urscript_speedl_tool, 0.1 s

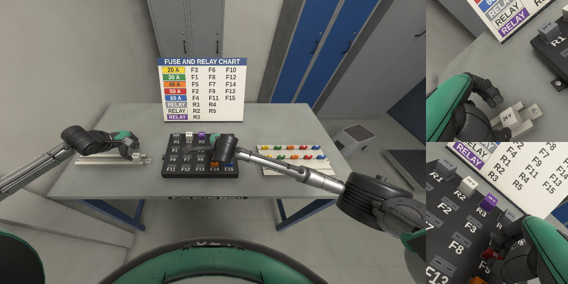R 8 497 350, -2 100 6, -6 -6 100, 3, tips 15 38 124, 23 57 125, 6 56 125, -10 43 56, -22 42 51. L -320 485 351, -1 100 1, 0 1 -100, 40, tips 15 -20 124, 24 -74 126, 7 -74 125, -10 -40 66, -21 -39 60. Base. Head 0 49. Camera 555, 0 77 64, 100 0 0

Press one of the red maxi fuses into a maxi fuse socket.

speedl(in_tool([0.000, 0.002, -0.026, 0.00, 0.00, 0.00]), a=5) # right
rq_move(255) # right
set_thumb([0.000, 0.000, 0.000]) # right
set_index([0.000, 0.000, 0.000]) # right
set_middle([0.000, 0.000, 0.000]) # right
set_ring([0.000, 0.000, 0.000]) # right
set_little([0.000, 0.000, 0.000]) # right
speedl(in_tool([0.000, 0.000, 0.000, 0.00, 0.00, 0.00]), a=5) # left
rq_move(149) # left
set_thumb([0.000, 0.000, 0.000]) # left
set_index([0.000, 0.000, 0.000]) # left
set_middle([0.000, 0.000, 0.000]) # left
set_ring([0.000, 0.000, 0.000]) # left
set_little([0.000, 0.000, 0.000]) # left
set_base([0.000, 0.000, 0.00])
set_head([0.00, 0.00])
